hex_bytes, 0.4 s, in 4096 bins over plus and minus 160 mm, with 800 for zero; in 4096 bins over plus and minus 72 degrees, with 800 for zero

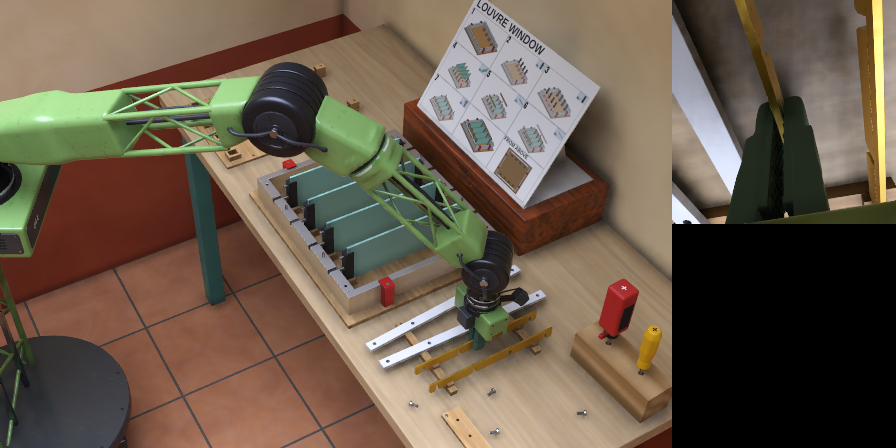R 268 1497 1219, 0 100 0, 49 0 -87, 4. Base. Camera 1493, 0 69 73, 100 1 0

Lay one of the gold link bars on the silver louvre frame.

80A80677D8037FB800FFF800800800
